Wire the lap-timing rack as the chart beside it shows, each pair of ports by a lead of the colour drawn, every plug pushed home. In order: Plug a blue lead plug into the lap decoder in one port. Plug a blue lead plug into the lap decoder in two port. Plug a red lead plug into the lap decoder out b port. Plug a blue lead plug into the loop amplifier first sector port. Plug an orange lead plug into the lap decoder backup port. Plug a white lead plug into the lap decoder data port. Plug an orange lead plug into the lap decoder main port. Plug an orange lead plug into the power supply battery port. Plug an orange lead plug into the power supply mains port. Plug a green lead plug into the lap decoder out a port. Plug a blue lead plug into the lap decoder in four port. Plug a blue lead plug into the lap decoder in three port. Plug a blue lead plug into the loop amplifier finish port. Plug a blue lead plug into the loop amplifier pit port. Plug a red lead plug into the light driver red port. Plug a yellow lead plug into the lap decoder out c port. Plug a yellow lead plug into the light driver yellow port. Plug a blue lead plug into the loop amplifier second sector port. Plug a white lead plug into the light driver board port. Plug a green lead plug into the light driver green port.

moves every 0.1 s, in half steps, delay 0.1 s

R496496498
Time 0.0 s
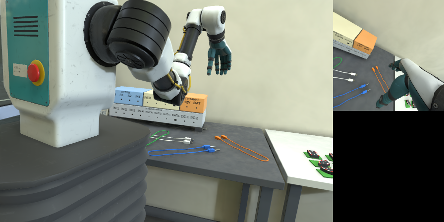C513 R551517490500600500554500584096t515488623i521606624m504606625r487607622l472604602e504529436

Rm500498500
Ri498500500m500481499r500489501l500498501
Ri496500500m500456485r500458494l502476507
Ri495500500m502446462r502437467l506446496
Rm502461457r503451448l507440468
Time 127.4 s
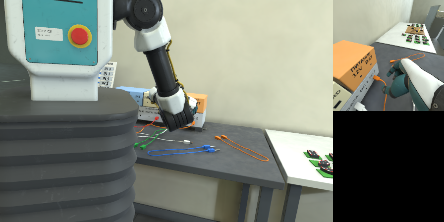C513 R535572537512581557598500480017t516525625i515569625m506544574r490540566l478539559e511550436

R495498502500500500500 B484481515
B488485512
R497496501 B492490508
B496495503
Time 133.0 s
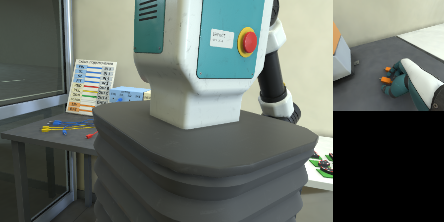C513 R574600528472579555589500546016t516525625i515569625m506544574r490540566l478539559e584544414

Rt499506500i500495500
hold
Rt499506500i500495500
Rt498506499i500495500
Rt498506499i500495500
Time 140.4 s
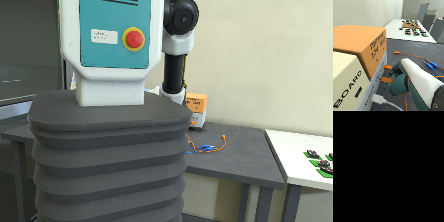C513 R530588551520581555594500466003t515534624i516561625m506545562r490543556l478542551e506548454

Rt503512496i502487496
Rt503514495i502485495
Rt504516494i503483494
R500496500500502500500t505521492i504478491m500500501
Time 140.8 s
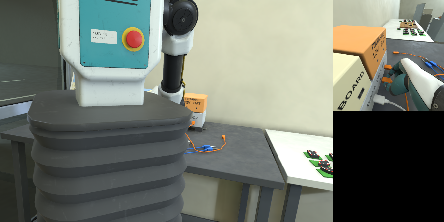C513 R530588552522581554593500463003t515535624i515561625m506545562r490543556l478542551e505547456

R499496502501508498500t506529487i506470486
R498496504501514498500
R499496506502518501500t506530486
R499496511502518501500
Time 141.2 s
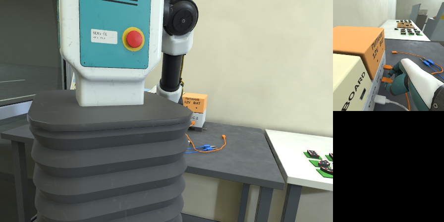C513 R530587552526581553590500456002t514535624i516560625m507545563r490543556l478542551e503546458

R500496513500518500500
R501496514500516500500
R502496517500510500500
R502496517t509528487i506469485
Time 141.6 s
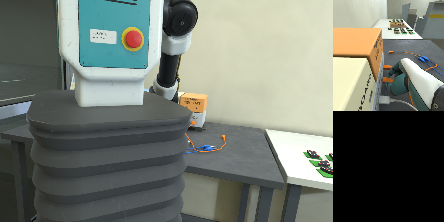C513 R530587553532581549584500446001t512537623i515561625m507545563r490543556l478542551e499541465

R503496515503504499500
R502496513503506499500
R501496512t511527488
R500496509502502501500
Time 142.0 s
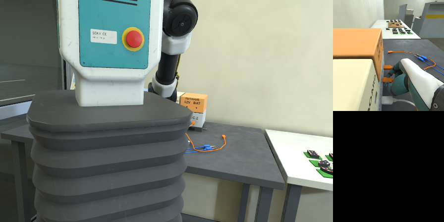C513 R530587554534581548582499443001t511538623i516561626m507545563r490543556l478542551e498538468

hold
Rt513527488
Rt510521492i504476490
R500496504t504507498i501491498
R499498497t500499500i500501500
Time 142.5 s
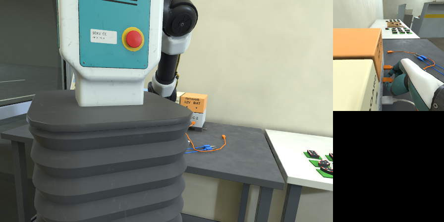C513 R530587554534581548582500442001t511538623i515562626m507545563r490543556l478542551e497537468

R499498497t500497500i500502500
Rt500495500i500504499
Rt503489501i500507499m500499505r500498503l500498504
Rm500500505l500499503
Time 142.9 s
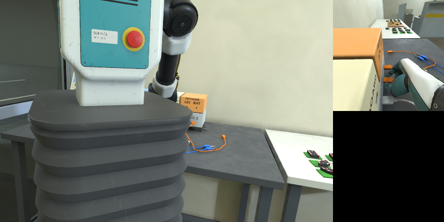C513 R531588555534581548582500442007t511533623i515566625m507545563r490543556l478542551e498538468

Rt503494501i499502500m500500506r500498507l501498506
Rt503498501m500500505r500500504l501499504
Rt503498501i500498500m500499504r500500503l500500503
R499496497m500499504r500500502l500500502
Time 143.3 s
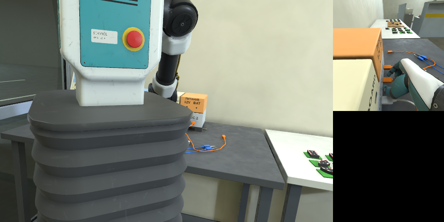C513 R530588554534581548582500442016t513526624i515570625m507544571r490541563l479539557e498538467

R497482489500498500500t503498501m500500502
R491458470500494500500m500500502r500500502
R489442453501490498500l501500501
R488434446501482498500t500501499r500500502
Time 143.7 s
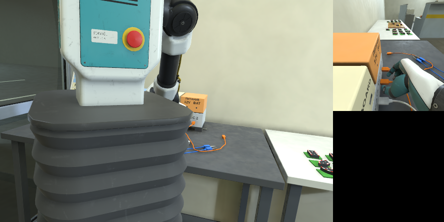C513 R529582551532581549583500445017t516524625i515569625m507544574r490541565l478539559e499542464

R491436450500476500500t499501499r500499501
R495446459500470500500
R499462472501472498500t499500500
R500480487501482498500
